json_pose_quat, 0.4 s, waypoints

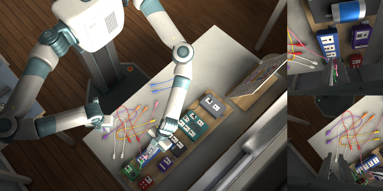R 443 -323 210, 0 0 -100, 71 71 0, 22. L 664 -240 86, 0 -58 -82, 100 0 0, 12. Base. Camera 937 -375 1589, -33 21 -92, 68 73 -7
{"right": {"position": [0.443, -0.323, 0.210], "rotation": [0.001, 0.383, 0.924, -0.001], "gripper": 0.022}, "left": {"position": [0.664, -0.240, 0.086], "rotation": [0.214, 0.674, 0.673, -0.216], "gripper": 0.012}, "base": [0.000, 0.000, 0.000]}

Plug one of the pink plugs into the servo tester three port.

{"left": {"position": [0.664, -0.238, 0.086], "gripper": 0.000}}
